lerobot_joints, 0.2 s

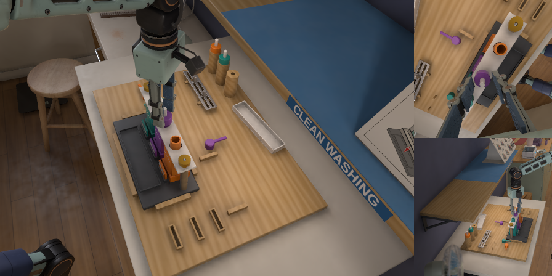R joints 31 26 40 89 -18 71 76, 535 -18 172, 0 -1 -100, -90 -44 0, 42. Torso joints 307. Base. Camera 250 -398 671, 48 41 -78, 72 -69 8
{"j1.pos": 31.0, "j2.pos": 26.3, "j3.pos": 40.0, "j4.pos": 88.9, "j5.pos": -17.9, "j6.pos": 71.2, "j7.pos": 75.7, "grip.pos": 30, "t1.pos": 307.4, "forward.pos": 0.0, "left.pos": 0.0, "turn_left.pos": 0.0}

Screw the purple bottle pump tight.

{"j1.pos": 35.4, "j2.pos": 28.5, "j3.pos": 46.8, "j4.pos": 88.6, "j5.pos": -21.5, "j6.pos": 72.5, "j7.pos": 50.3, "grip.pos": 30, "t1.pos": 307.6, "forward.pos": 0.0, "left.pos": 0.0, "turn_left.pos": 0.0}
